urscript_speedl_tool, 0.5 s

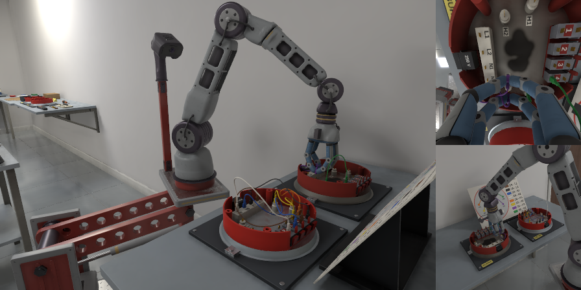R 327 335 884, -7 100 -6, 68 0 -73, 0, tips 18 -8 145, 18 7 144, -18 7 146, -18 -8 146. Base. Camera 414, -1 27 96, 100 2 0

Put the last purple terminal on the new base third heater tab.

speedl(in_tool([-0.005, 0.001, -0.054, -0.01, -0.04, 0.00]), a=5)
rq_move(255)
set_thumb([0.000, -0.007, 0.007])
set_index([0.000, 0.010, 0.011])
set_middle([0.000, 0.009, 0.012])
set_ring([0.000, -0.008, 0.012])
set_base([0.000, 0.000, 0.000])
